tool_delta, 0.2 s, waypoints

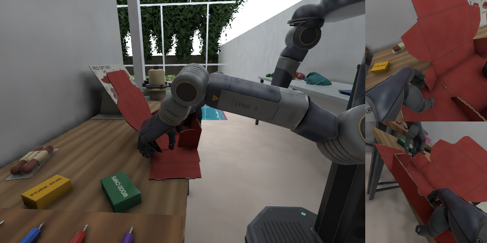R 22 272 711, -12 99 -6, -87 -13 -47, 64, tips 15 7 125, 21 86 125, 5 86 125, -12 80 122, -28 81 110. L -63 236 485, 15 90 40, 98 -8 -17, 37, tips 15 -21 125, 21 -74 125, 4 -73 126, -12 -73 122, -28 -75 109. Base. Camera 1064, 0 32 95, 100 1 0

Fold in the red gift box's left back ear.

R500496507503501500499t500501500i500500500m500496501r500500500l500500500 L522506502497499512499t500500500i500503500r500500500l500500500 B500500500
